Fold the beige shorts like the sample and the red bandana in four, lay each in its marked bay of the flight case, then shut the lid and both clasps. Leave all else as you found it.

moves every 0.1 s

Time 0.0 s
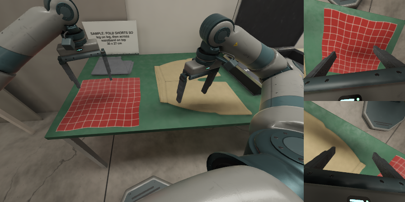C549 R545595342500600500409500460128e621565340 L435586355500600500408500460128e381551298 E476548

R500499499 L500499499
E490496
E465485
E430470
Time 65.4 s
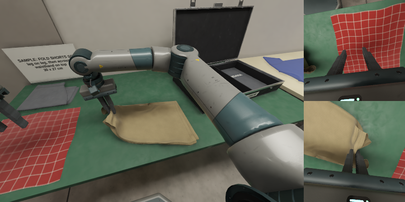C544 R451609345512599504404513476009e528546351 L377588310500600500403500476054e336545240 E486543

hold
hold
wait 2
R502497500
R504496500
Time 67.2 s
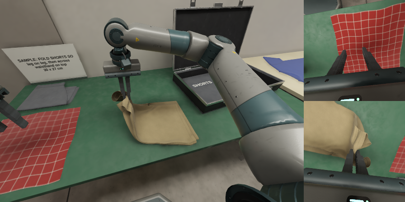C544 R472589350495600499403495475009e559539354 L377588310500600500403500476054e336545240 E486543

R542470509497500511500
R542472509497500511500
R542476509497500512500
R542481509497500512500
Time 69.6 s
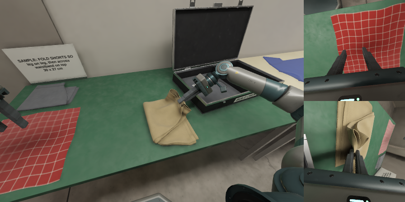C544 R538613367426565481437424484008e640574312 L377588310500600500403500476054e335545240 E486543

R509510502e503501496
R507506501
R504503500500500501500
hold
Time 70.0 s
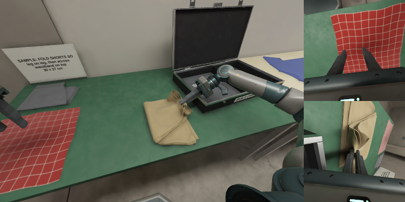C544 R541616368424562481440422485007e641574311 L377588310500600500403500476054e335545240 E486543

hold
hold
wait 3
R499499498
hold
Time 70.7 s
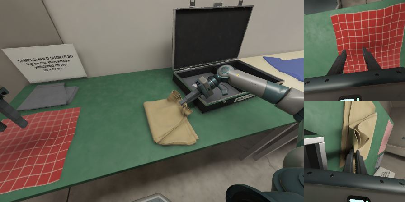C544 R541617368424562481440421485007e641574310 L377588310500600500403500476054e335545240 E486543

hold
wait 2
R502498500
R505499500
R509499502500500499500
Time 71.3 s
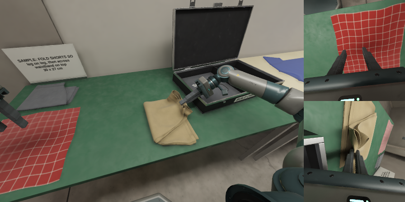C544 R541617367424562481440421485007e641574310 L377588310500600500403500476054e335545240 E486543

R512499502500500498500
R514499503501500497500
R515499503501500497500
R515499503501500497500
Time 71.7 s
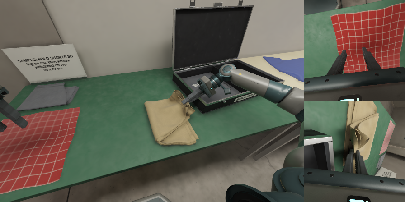C544 R545617368425564481438423485007e642573310 L377588310500600500403500476054e335545240 E486543

R515499503501500497500
R513499502
R510499501501500498500
R506499500
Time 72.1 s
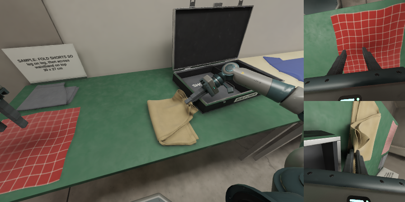C544 R549617370427566482436425484007e643572309 L377588310500600500403500476054e335545240 E486543

R503499500
hold
hold
hold
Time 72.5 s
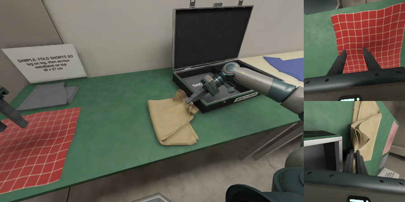C544 R550617370428567482435426484007e643572309 L377588310500600500403500476054e335545240 E486543

R500498499500500500505
R501497499500500500516
R501496500
R504496501
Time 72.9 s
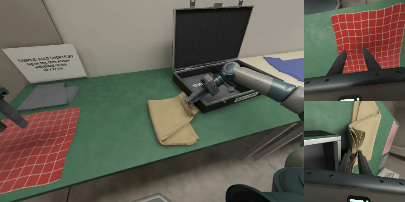C544 R550616370428567482435426483023e643572309 L377588310500600500403500476054e335545240 E486543

R509492502500501498500
R515487503501501496504
R522482504502500494500
R526478505502500493505
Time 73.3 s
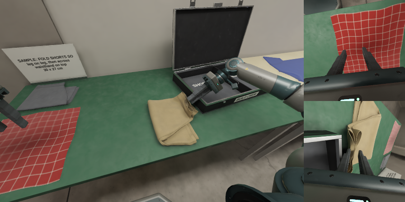C544 R554612371431570483432429483031e644570309 L377588310500600500403500476054e336545240 E486543

R523475505502500491500
R519475504502500489508
R510474501503500486500
R505474499504500484507
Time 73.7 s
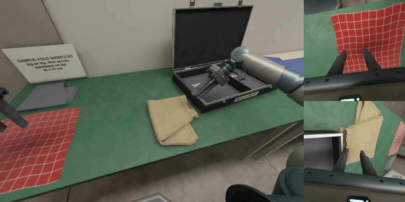C544 R560605372440579485424438481046e643566309 L377588310500600500403500476054e335545240 E486543

R502473497505500482500
R501472497505500481507
R499471495505500481500
R497470494505500481507
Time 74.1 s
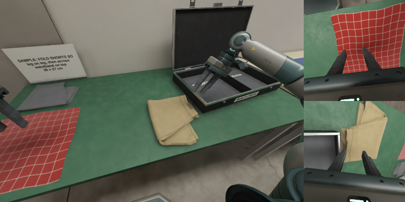C544 R560596371457590489413456478060e640562314 L377588310500600500403500476054e335545240 E486543

R493469492505500482500e481480524
R491469492504500483500
R492476493503500487500
hold
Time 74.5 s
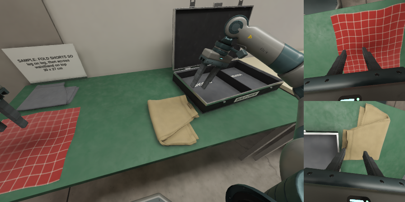C544 R558588369472596493407472477060e635556321 L377588310500600500403500476054e335545240 E486543

hold
hold
hold
hold
R499499497 L503499501
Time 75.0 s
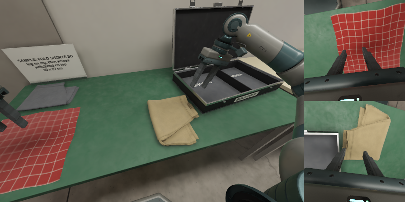C544 R557587369475597494406474477060e634555322 L377588310500600500403500476054e335545240 E486543

R498500495 L506499505
R497500492501500499500 L513500511
R496501488502500498500 L520500518500500499500
R494502483503500497500 L529501526
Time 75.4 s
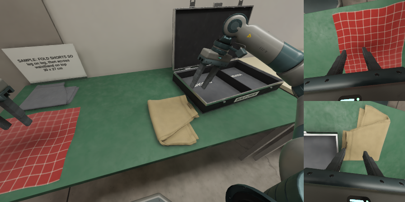C544 R556587367476597495406475477060e634555322 L380588313500600500403500476054e336545244 E486543

R492503478503500496500 L537502533501500498503
R489504474504500495500 L545503540
R487505470504500495500 L552504545501500498500
R485506469505500494500 L557505548e530496565
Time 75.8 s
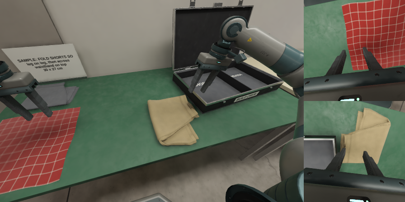C544 R553588360481598499405481476060e634555322 L393589325502600500403502476057e342544260 E486543

R484507468505501494500 L560506549501500498500e533495563
R482508469505501494500 L561507546501500498500
R481508470505500494500 L562507544
R480509473505500494500 L562508540501500498500
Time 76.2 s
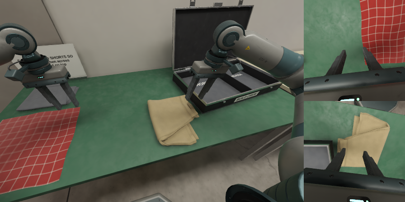C544 R548591351487599504404488476060e632554324 L409591338503600500403503476057e352543279 E486543

R479509475505500494500 L563508537502500498503
R478510476505500494500 L564509532502500497500
R477510478505500494500e473492523 L564510527e528505531
R476511479504500494500e472486522 L565510523501500497500e542504540
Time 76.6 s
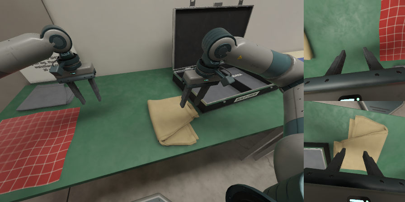C544 R541594343495599511403498475060e625554330 L432594351506600501403506476060e365544295 E486543

R475511481503500495500e470484522 L565511520501500497500
R474512482502500496500e469488522 L566512519501500497500
R474513482502500496500e467487522 L565514518
R473515483502500496500e463486522 L564515517502500497500
